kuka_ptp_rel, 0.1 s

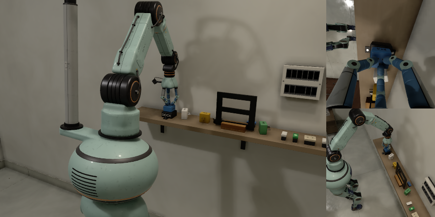R joints -10 31 98 -1 45 32, 500 90 81, 0 0 -100, 94 -35 0, 14, tips 0 -15 146, 13 8 146, -13 8 146. Torso joints 291. Base. Camera -827 -667 533, 82 49 -30, 51 -86 -1

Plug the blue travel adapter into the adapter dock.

PTP_REL {A1 0.06, A2 0.53, A3 -0.34, A4 0.17, A5 -0.03, A6 -0.17}
GRIP(15.9)
SET_middle({middle_x -1.0, middle_y 0.0, middle_z 0.1})
